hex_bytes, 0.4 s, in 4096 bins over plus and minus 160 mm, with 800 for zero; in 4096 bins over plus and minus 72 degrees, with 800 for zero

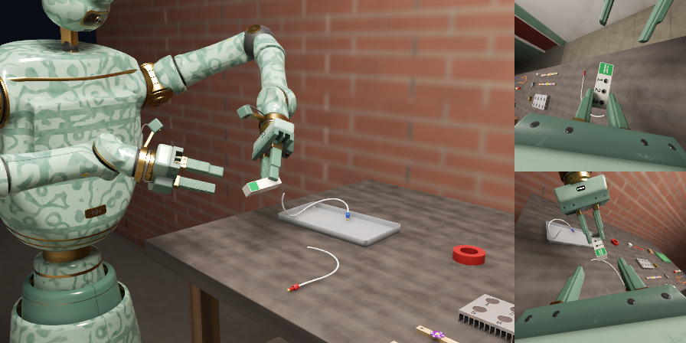R -93 279 1050, 95 28 15, 31 -66 -69, 60. L 22 290 1098, -10 66 -75, -45 64 62, 24. Camera 436, 0 24 97, 100 1 0

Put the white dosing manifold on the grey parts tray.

77085251980080080073864F81B7A785877E65AFFF
